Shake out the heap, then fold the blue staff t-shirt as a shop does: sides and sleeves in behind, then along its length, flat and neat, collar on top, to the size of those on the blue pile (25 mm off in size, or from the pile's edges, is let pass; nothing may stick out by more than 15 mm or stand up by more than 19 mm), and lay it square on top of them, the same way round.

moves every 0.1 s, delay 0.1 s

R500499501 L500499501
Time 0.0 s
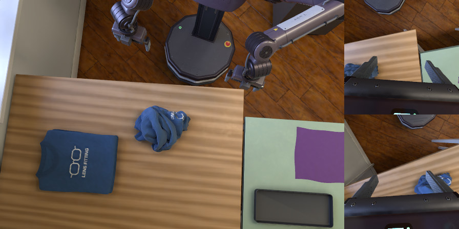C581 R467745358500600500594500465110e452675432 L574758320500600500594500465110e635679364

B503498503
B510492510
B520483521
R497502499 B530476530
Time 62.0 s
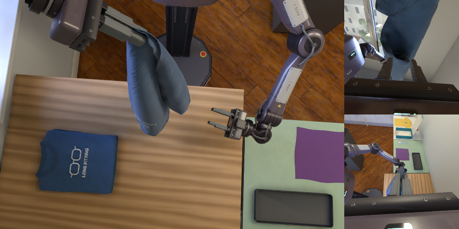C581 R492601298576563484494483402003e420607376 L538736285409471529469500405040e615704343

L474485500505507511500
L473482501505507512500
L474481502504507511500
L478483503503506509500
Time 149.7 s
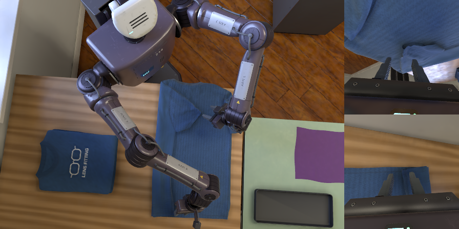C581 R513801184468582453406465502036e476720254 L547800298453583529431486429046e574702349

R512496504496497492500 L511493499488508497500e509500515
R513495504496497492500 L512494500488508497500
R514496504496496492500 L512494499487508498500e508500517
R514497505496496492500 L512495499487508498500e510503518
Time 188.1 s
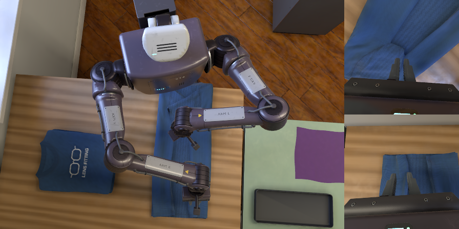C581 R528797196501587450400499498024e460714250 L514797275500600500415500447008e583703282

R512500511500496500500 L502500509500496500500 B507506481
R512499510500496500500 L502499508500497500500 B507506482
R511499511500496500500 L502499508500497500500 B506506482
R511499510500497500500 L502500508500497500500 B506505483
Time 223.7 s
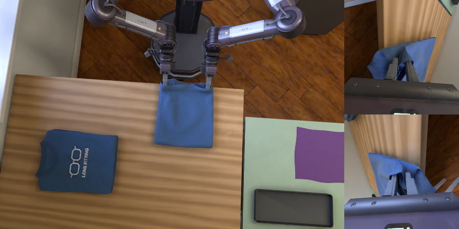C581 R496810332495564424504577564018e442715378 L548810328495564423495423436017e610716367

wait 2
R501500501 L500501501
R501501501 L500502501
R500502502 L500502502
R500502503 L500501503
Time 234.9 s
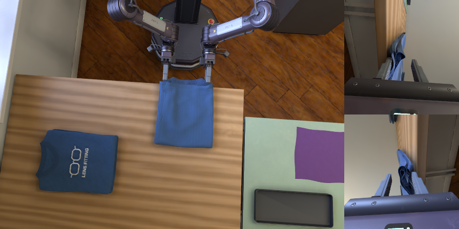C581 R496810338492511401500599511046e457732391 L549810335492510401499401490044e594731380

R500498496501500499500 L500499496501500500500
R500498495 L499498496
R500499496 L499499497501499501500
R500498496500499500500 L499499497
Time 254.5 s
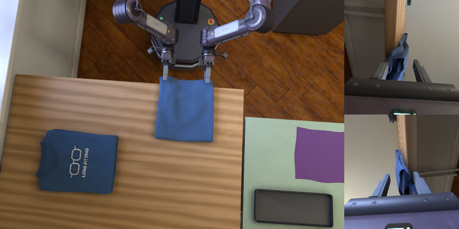C581 R497815339493507400501600507053e461736390 L548815335493507400500400493053e591736380

R501494501501500500500 L500496501
R501495501 L500496501
hold
R500498501
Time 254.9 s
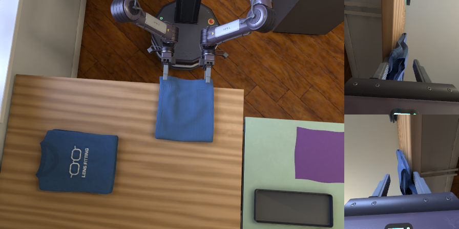C581 R497813339493508401501600508053e460735390 L548813335493507400500400493053e592735380

L500499501
hold
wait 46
L500499503
L500499504
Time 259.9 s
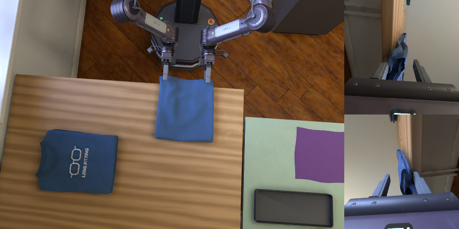C581 R497813339493508401501600508053e460734390 L548813335493507400500400493053e592735380

L500499505
L500499506
L501499507
L501499507
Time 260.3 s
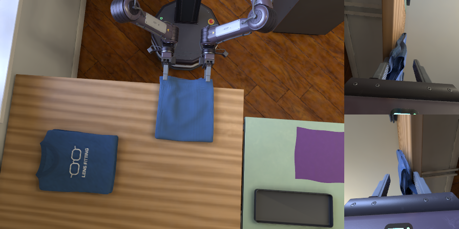C581 R497813339493508401501600508053e460734390 L548813337493507400500400493053e593736380

L500499506
L500499506
L500499505500500499500
L500499504
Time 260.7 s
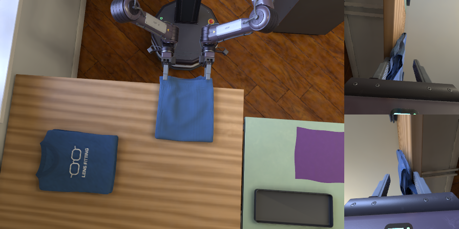C581 R497813339493508401501600508053e460734390 L549813339493507400500400493053e595737381

hold
hold
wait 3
L500501501500500500515
L500502501
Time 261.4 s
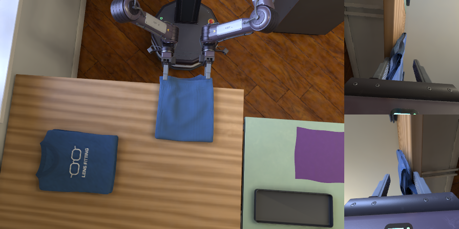C581 R497813339493508401501600508053e460734390 L549813340493507401499400493053e595737381

L501504502
L501505502
L500505501
L500505501
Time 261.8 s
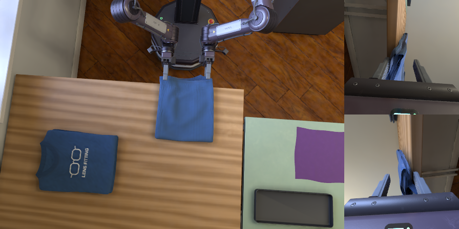C581 R497813339493508401501600508053e460734390 L549815340493507401499400493060e594739381

L501505501
L501505501
L501505501
L500503501
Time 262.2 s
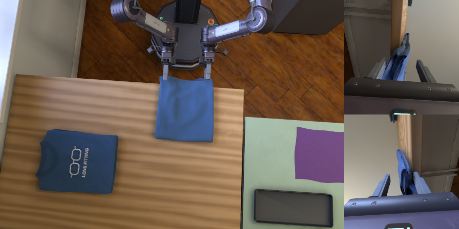C581 R497813339493508401501600508053e460734390 L549817340493507401499400493068e593740381

L500501501499500501500
hold
L500499501500500500500
hold
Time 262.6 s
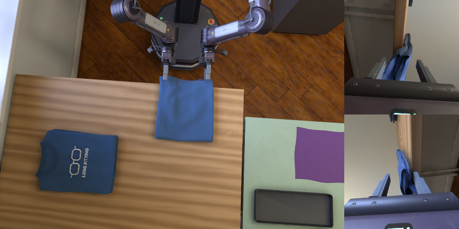C581 R497813339493508401501600508053e460734390 L549819340493506400500400494068e592741381

hold
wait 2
L500499500
L500499498
L500499495
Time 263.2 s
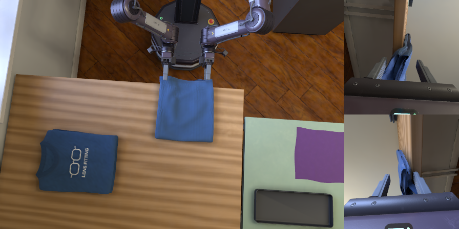C581 R497813339493508401501600508053e460734390 L549819340493507400500400493068e592741381

L500499493
L499499492
L499499493
L500499495
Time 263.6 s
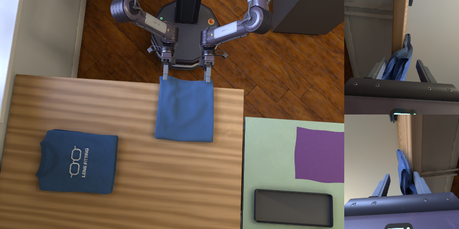C581 R497813339493508401501600508053e460734390 L549819336493507400500400493068e590739381

L500499497
L500499499
hold
hold
hold
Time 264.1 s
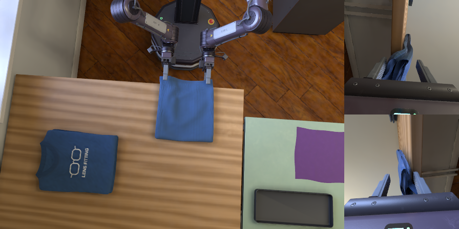C581 R497813339493508401501600508053e460734390 L549818335493507400500400493068e589738380

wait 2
L500499501501500500485
L500497501
L500495501
L500495502
L500495502
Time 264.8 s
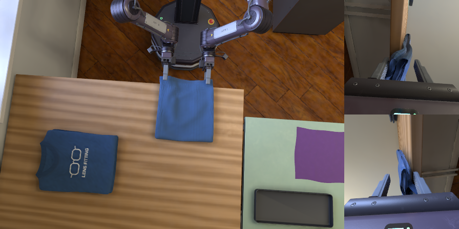C581 R497813339493508401501600508053e460734390 L549818335493508401500400492057e589737380

L500494502
L500494501
L500494501
L500495502500500499500
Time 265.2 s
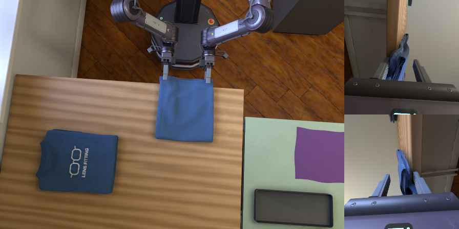C581 R497813339493508401501600507053e460734390 L549815335493508401500400492053e591736380

L500495502
L500495501
L500496501
hold
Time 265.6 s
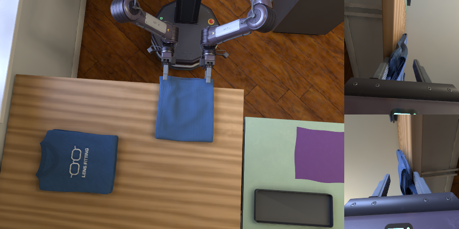C581 R497813339493508401501600507053e460734390 L549814335493508401499400492053e592734380

hold
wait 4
R500499501500500500460 L500499502
R500500501500500500460 L500499504
R500500501499500501460 L500499506499501500500
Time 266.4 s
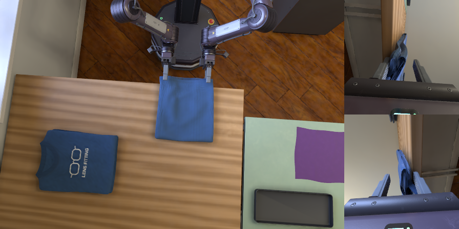C581 R497813339493508401501600508053e460734390 L549813335493508401499400492053e592734380

R500500502 L500499506
R500501502500500500460 L500500506
R500501501500500500465 L501499507
L501499507
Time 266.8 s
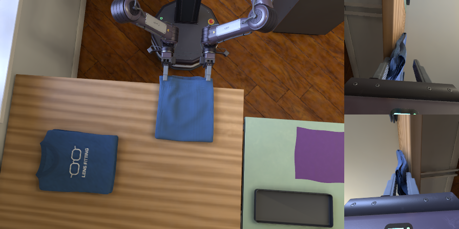C581 R497814339493507401500600507014e460735390 L549813338492507401499400493053e593735380

R501500501 L501499506
L501499505
R500500501 L500499504499500501500
hold
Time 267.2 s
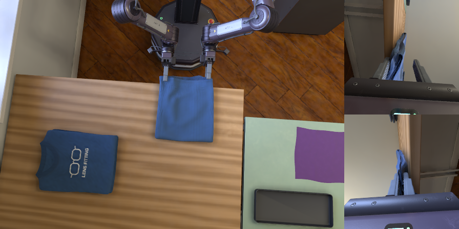C581 R497814339493507400500600507009e461735390 L550813340492507401499400493053e595736381

L500499501500500500500
hold
hold
L500501502500500500527
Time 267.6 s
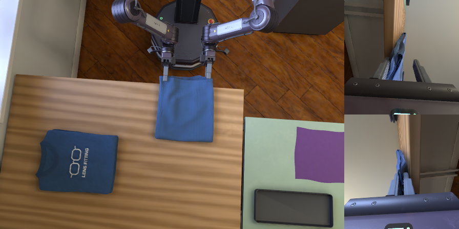C581 R497814339493507400500600507009e461735390 L549813340492507401499400493053e595736381

L501503502
L501505502
L501506502
L502507503
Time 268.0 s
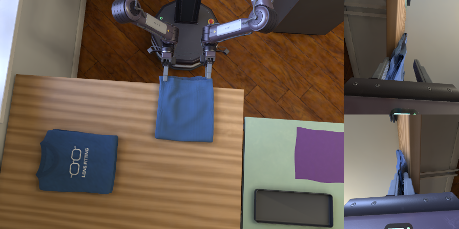C581 R497814339493507400500600507009e461735390 L550814340492507401499400493054e594737381

L502507503
L501506502500499500500
L501506502
L501505502
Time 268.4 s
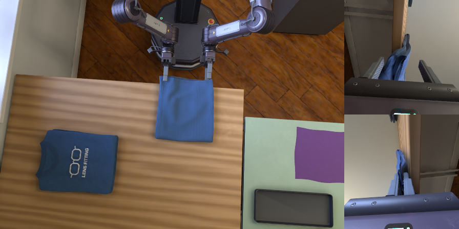C581 R497814339493507400500600507009e461735390 L550818341493507400500400493080e593740381

L501503502
hold
L500500501
hold
hold
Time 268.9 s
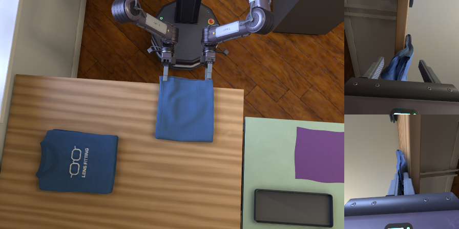C581 R497814339493507400500600507009e461735390 L551820341493507400500400493080e593741381

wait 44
L500499499
L500499496
L500499492
L499499490
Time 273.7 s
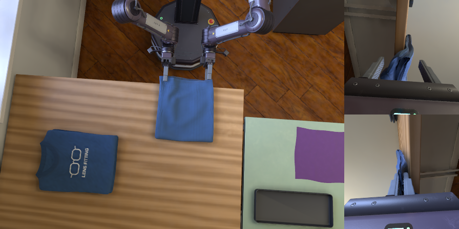C581 R497814339493507400500600507009e461735390 L551820340493507400499400493080e592741381

L499499489
L500499489
L500499489e490500500
L499499490e490503501
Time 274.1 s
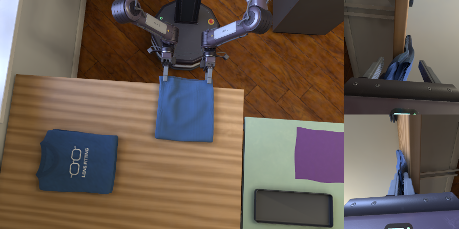C581 R497814339493507400500600507009e461735390 L551819334493507400500400493080e588738380

L499499493e490503499
L500499495e491501499
L500499498e493501499
Le496500500
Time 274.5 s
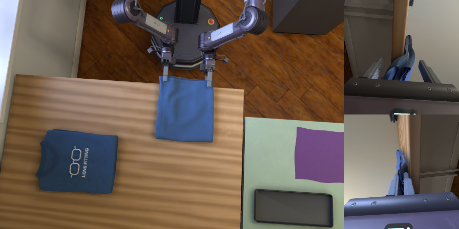C581 R497814339493507400500600507009e461735390 L550820331493507400500400493080e586739381

L500499501
hold
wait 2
L500497502
L500495502
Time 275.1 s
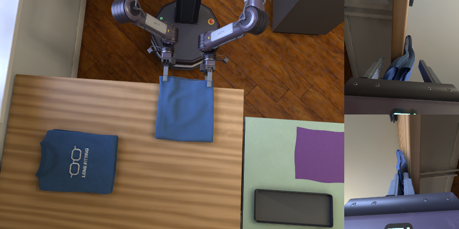C581 R497814339493507400500600507009e461735390 L550819331493507400500400493080e585739381

L500494501
L500494501
L500494502
L501495503
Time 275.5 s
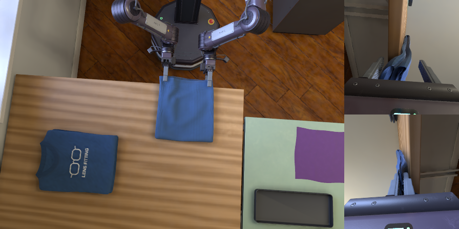C581 R497814339493507400500600507009e461735390 L550817331493507400500400493080e587738380

L501496504
L500497506
L500499507
L501499507
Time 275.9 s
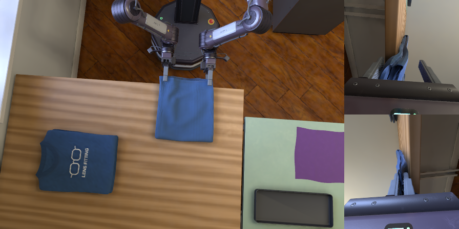C581 R497814339493507400500600507009e461735390 L551816332493507400500400493080e589738380

L501499507
L500499506
L500499504
hold
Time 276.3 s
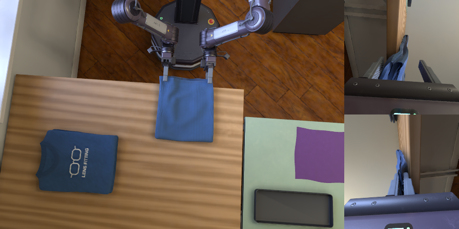C581 R497814339493507400500600507009e461735390 L551816335493507400499400493080e591739381

L500499502
hold
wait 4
L500498501500501500473
hold
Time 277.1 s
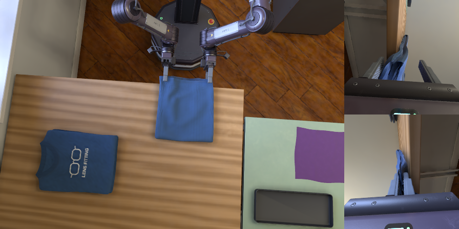C581 R497814339493507400500600507009e461735390 L551816335493507400500400493080e592739381

L500496502
L500495502
L500495502
L500495502
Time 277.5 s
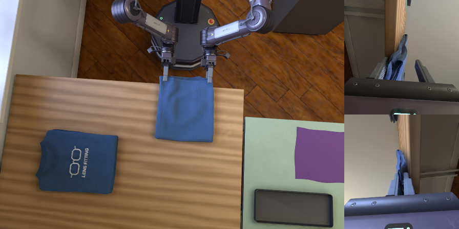C581 R497814339493507400500600507009e461735390 L551815335492507401499400493055e592738381

L500496502
L500497502
hold
L500499501
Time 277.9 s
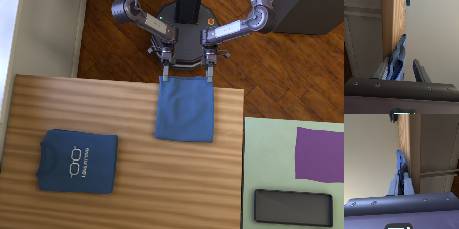C581 R497814339493507400500600507009e461735390 L551813335492507401500400493053e593737381

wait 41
L500499501500500500460
L500499501500500500460
L500499501500500500460
hold
hold
L499499502500500500460
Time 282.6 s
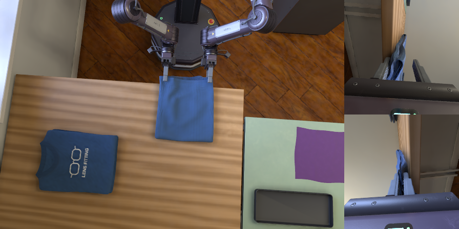C581 R497814339493507400500600507009e461735390 L551813335492507401500400493051e593737381

L499499502500500500471
hold
hold
hold
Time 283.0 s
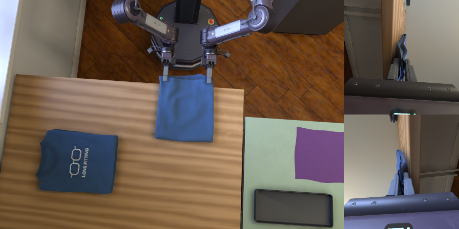C581 R497814339493507400500600507009e461735390 L551813336492507401500400493008e593737381

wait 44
R500499502500500500526
hold
hold
hold
